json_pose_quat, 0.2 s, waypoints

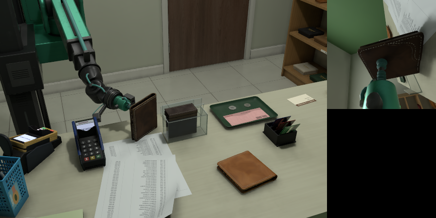R 207 -700 89, 55 -84 -5, 0 6 -100, 0. Camera -2 -1644 696, 25 81 -53, 95 -31 -3
{"arm": {"position": [0.207, -0.700, 0.089], "rotation": [0.208, -0.194, 0.699, -0.656], "gripper": 0.000}}

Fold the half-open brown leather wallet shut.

{"arm": {"position": [0.208, -0.695, 0.095], "rotation": [0.195, -0.178, 0.699, -0.665]}}
